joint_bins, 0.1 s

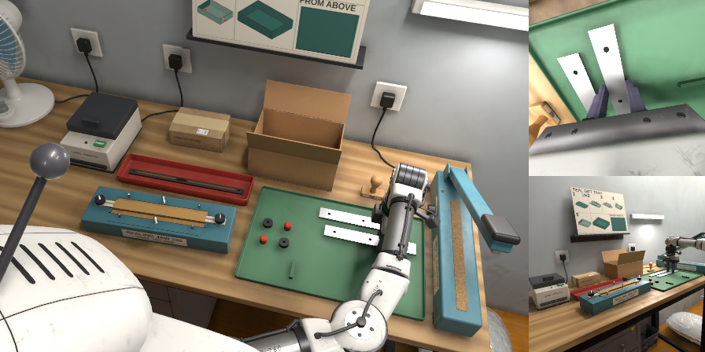R joints 68 92 -87 63 91 -94 -97, 760 -383 21, -1 1 -100, -100 -3 1, 31. Torso joints 504. Base. Camera 58 -219 945, 66 14 -74, 26 -97 5

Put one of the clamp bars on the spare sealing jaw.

128 131 131 129 130 123 130 50 128 128 128 128
